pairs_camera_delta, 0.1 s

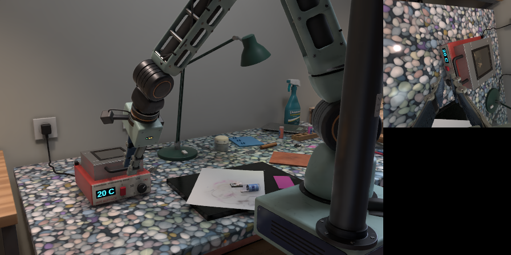R -161 99 876, -29 71 64, -45 -69 56, 18. Base. Camera 1176, 0 -97 -22

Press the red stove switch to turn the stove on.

position x=+0 y=+38 z=+8 rotation rx=+5.9 ry=-0.8 rz=+3.2 | base forward=+0 left=+0 turn_left=+0.0
